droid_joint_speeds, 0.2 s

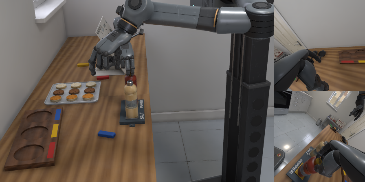R joints 65 72 -95 126 78 -26 -15, 429 -100 1033, 0 -2 -100, 16 99 -2, 17, tips 15 30 123, 25 64 125, 6 62 124, -14 42 57. L joints 25 77 -25 117 51 -69 72, 600 338 1221, 7 -19 -98, -91 -42 1, 46, tips 17 -4 124, 27 -88 125, 6 -44 75, -13 -40 66. Torso joints 868. Base. Camera 751 1391 1610, -21 -89 -41, -97 25 -6

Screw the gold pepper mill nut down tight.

[-0.85, 0.13, 0.44, 0.21, -2.15, -0.13, 2.35, 0.98, 0.000, -0.006, 0.000, 0.000, 0.005, 0.000, 0.000, 0.005, 0.001, 0.000, 0.000, 0.000, -0.01, 0.01, 0.01, 0.01, 0.00, 0.00, 0.00, 0.52, 0.000, 0.000, 0.000, 0.000, 0.000, 0.000, 0.000, 0.000, 0.000, 0.000, 0.000, 0.000, 0.000, 0.000, 0.000, 0.00]
